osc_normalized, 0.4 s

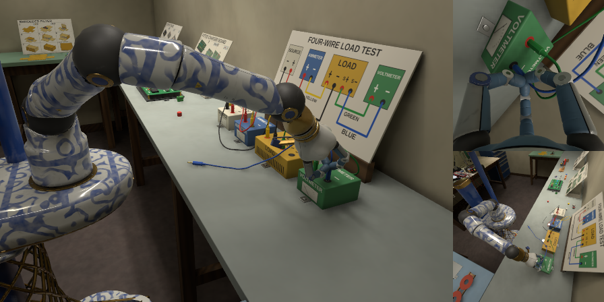R 652 -301 101, 66 13 -74, 73 12 68, 5, tips 0 -14 129, 9 -4 136, -8 -3 135. Base. Camera 137 -855 474, 36 83 -43, 92 -40 0

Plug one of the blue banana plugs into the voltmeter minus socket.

[0.005, 0.003, -0.090, -0.069, 0.356, 0.008, 0.74, 0.000, 0.000, 0.000, 0.000, 0.000, 0.000, 0.000, 0.000, 0.000, 0.000, 0.000, 0.000]
